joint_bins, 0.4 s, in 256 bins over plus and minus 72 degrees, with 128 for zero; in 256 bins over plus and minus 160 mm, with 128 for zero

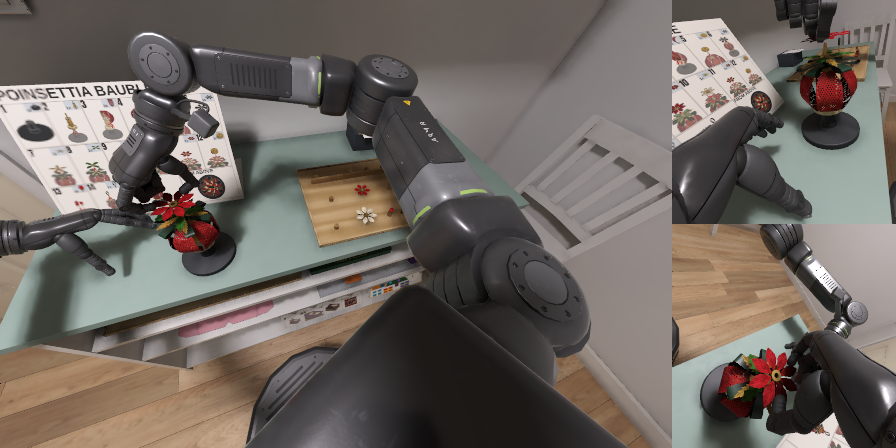R joints 103 31 -87 88 115 -66 -41, 499 -32 977, 7 -2 -100, -7 100 -2, 26, tips 16 18 107, 16 76 107, 6 43 69, -10 41 62, -22 40 56. L joints 67 21 -43 51 106 -86 -48, 563 85 861, -37 -39 -84, -31 91 -29, 96, tips 15 12 123, 21 -106 124, 4 -106 125, -13 -107 122, -28 -104 102. Torso joints 228. Base. Head -43 49. Camera 102 -53 1306, 40 -44 -80, -67 -74 7

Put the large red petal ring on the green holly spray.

126 129 127 129 127 130 127 61 128 128 128 128 128 128 128 128 128 128 128 128 128 128 128 128 128 128 128 128 128 128 255 128 128 128 128 128 128 128 128 128 128 128 128 128 128 128 128 128 128 128 128 128
